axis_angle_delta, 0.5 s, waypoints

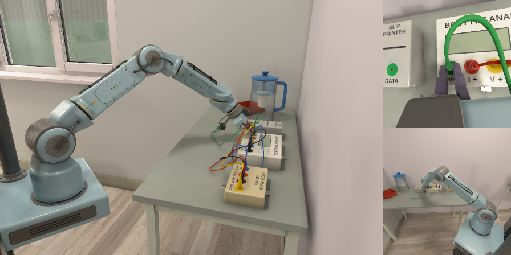R 795 -100 852, 52 -48 -71, -68 -73 -1, 11. Base. Camera -16 -880 1268, 51 78 -35, 84 -55 0

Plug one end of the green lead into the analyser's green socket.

position: 0.1 0.1 0.0; rotation: 0.75 -0.35 0.55 0.1; gripper: 2.1
base: 0.0 0.0 0.0
